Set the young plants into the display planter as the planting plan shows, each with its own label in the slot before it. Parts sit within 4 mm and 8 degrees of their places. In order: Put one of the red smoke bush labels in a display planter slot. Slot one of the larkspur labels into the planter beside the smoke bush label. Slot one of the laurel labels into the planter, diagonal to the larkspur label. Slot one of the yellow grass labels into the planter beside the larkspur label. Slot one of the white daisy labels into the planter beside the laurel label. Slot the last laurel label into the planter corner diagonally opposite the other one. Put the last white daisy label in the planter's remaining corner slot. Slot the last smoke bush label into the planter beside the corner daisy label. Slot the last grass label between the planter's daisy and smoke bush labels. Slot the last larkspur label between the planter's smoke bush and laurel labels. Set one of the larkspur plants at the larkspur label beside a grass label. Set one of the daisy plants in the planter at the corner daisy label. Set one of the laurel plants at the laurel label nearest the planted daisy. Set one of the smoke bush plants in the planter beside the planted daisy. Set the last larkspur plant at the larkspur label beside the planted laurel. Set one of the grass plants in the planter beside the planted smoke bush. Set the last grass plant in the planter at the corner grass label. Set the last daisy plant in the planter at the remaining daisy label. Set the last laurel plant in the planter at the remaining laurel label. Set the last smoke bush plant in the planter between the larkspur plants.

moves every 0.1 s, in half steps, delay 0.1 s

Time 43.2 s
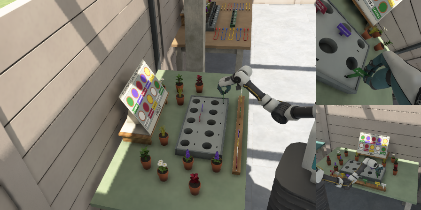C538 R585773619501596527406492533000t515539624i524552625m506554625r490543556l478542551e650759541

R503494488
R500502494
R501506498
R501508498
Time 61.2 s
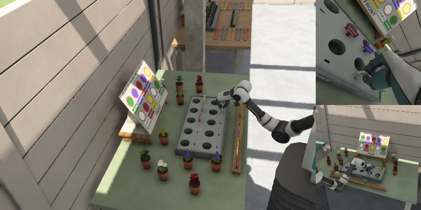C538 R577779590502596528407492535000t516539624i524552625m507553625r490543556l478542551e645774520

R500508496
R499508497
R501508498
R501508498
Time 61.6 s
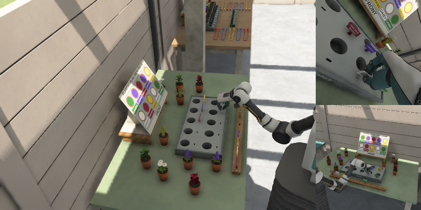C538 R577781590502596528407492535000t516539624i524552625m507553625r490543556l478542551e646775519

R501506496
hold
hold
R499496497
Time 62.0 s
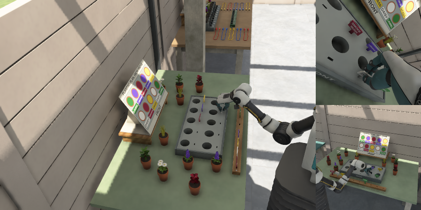C538 R577783590502596528407492535000t516539624i524552625m507553625r490543556l478542551e646775519

hold
Rt503516494i497492497m499493497
Rt501505498i499497499m500498499
Rt500499500i500501500m500501500
Rt500497500i501503500m500503500
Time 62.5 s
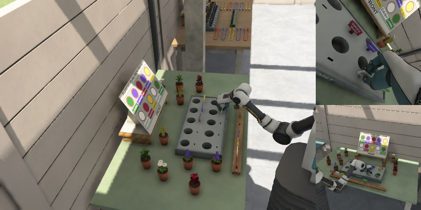C538 R577783590502596528407492535000t516538624i524553626m507554625r490543556l478542551e646775519

Rt500497500m500503500
hold
Rt500499500i500503500m500502500r500499502l500499502
Ri499503500r500498504l501498503
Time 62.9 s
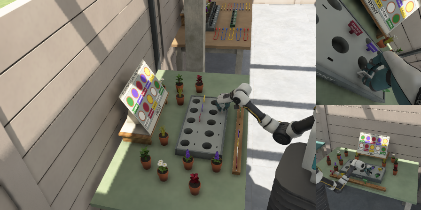C538 R577783590502596528407492535006t515535624i525555626m507557625r490543556l478542551e646775519

R501492498t500496500i499507500m500506500r500497505l501498505
R501476498r500499506l500500504
R503458497l500500503
R511456494499498497500r500500504
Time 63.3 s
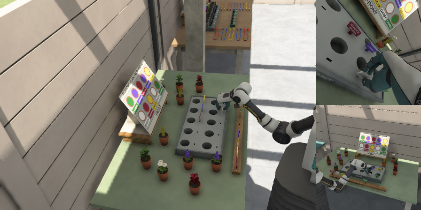C538 R577780590502596528407492535015t515532624i524562626m507562625r490540562l478540556e646775519

R526464489498496495500l500500502
R552476484497494492500r500500502
R573484478496494490500
R588492475494492487500r500500501
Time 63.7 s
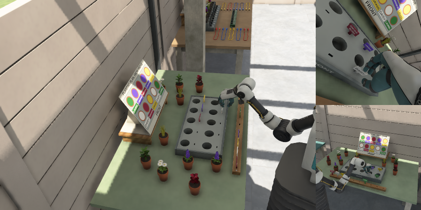C538 R585774588505596527406496533017t515531624i524563626m507563625r490540565l478540558e648774522

R586496474492492488500l501499501
R572498477494494489500
R555498481495496491500
R529496488
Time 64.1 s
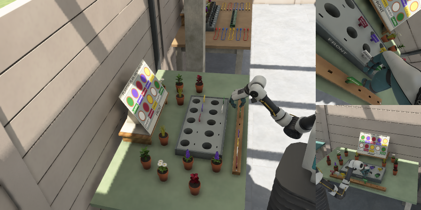C538 R601774583511596524404504528017t515531624i524563626m507563625r490540566l479539559e664775528

hold
hold
R499498497
hold
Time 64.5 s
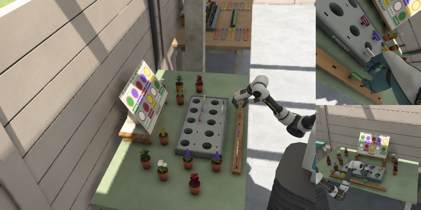C538 R603774583512597523404506528017t515531624i524563626m507563625r490540566l479539559e669775529

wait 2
R501496498
hold
R501496498
hold
R501498498
hold
R499506497500498500500
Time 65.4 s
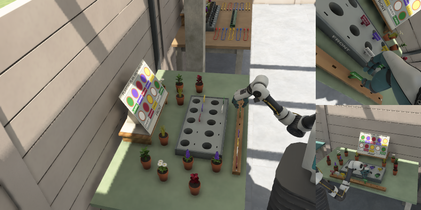C538 R603774583512597523404506528017t515531624i524563626m507563625r490540566l479539559e669775530

R499520497
R501532496
R501536496
R500530496t500504500i500494500m500495500
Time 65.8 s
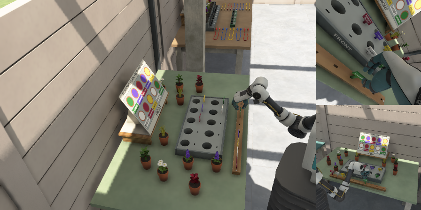C538 R603778583512597522404506527017t515531624i524563626m507563625r490540566l479539559e671776528

R500522496
R500514496i500494500m500495500
Rt500503501i500493500m500495500
Rt500503501i500494500m500495500
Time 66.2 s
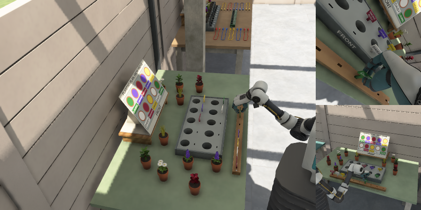C538 R604784583512597523404506527008t515535624i524557626m507558625r490540566l479539559e672778525

R501496498t500504500i499494499m500495500
Rt500506500m500495500
R501492498t500507498i499496499m499498499
R499476497t501515494i498493497m499495496r500500497l500500498
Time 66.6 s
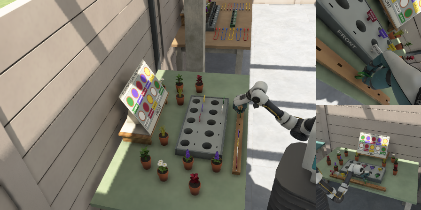C538 R604784583512597523404506527001t515536625i524552626m507553626r490540566l479539559e672778525

R498458499t502522490i497489495m499491494
R489448500t503522491i497488495r500500497l501500497
R479448504502502501500m499490495r500500497
R454448514502506501500r500500497l501501498
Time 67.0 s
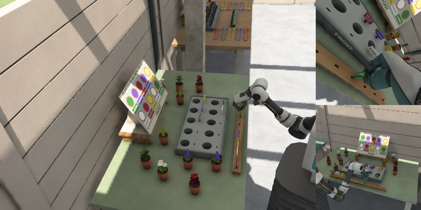C538 R603778583512597523404506527000t515539624i524552626m507553625r490540563l479539557e670776528

R431444522502508501500r500500497l501501498
R414440526501508503500r500500497l500500498
R406440529501508503500l500500498
R406446529503508503500r500501497l500500498
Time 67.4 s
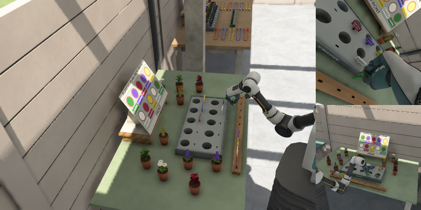C538 R590767587512597523405505531000t515538624i525551626m506553625r490540560l479540554e649770528

R411454529503508503500
R423476525504506501500l500501498
R438498521504504501500
R461520510504504501500r500501499
